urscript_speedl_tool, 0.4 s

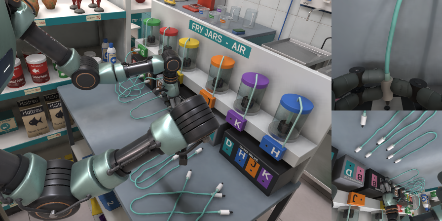R 70 445 506, -1 75 67, -100 0 -2, 126, tips 0 -75 146, 12 74 147, -12 74 147. L 66 630 876, 7 100 5, -48 -1 88, 6, tips 0 12 128, 12 -10 130, -12 -11 131. Base. Camera 1516, 4 59 81, 100 -7 0

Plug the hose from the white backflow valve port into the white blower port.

speedl(in_tool([0.000, 0.000, 0.000, 0.00, 0.00, 0.00]), a=5) # right
rq_move(0) # right
set_thumb([0.000, 0.000, 0.000]) # right
set_index([0.000, 0.000, 0.000]) # right
set_middle([0.000, 0.000, 0.000]) # right
speedl(in_tool([-0.011, -0.001, -0.004, 0.03, -0.02, -0.04]), a=5) # left
rq_move(255) # left
set_thumb([0.000, 0.000, 0.000]) # left
set_index([0.000, 0.000, 0.000]) # left
set_middle([0.000, 0.000, 0.000]) # left
set_base([0.000, 0.000, 0.000])
